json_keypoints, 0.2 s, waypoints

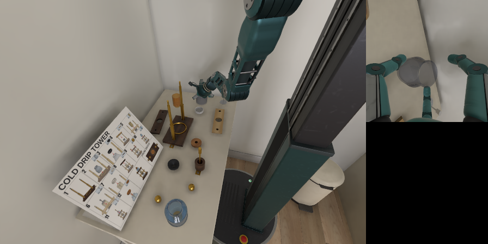R 362 -418 801, 33 -67 -67, -63 -68 37, 100, tips 0 -58 153, 50 29 153, -50 29 153. Base. Camera 94 513 1474, 30 -65 -70, -93 -36 -7
{"arm": {"points": [322.4, -338.3, 880.8, 399.7, -377.3, 778.4, 324.6, -459.2, 822.7], "thumb": [0.0, -58.0, 153.0], "index": [50.4, 29.1, 152.7], "middle": [-50.4, 29.1, 152.7]}, "base": [0.0, 0.0, 0.000]}

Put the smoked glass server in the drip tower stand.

{"arm": {"points": [322.3, -338.7, 847.1, 399.1, -380.2, 746.6, 325.4, -458.3, 788.8], "thumb": [0.0, -55.5, 153.0], "index": [47.4, 27.6, 152.7], "middle": [-47.4, 27.6, 152.7]}, "base": [0.8, 0.0, 0.000]}
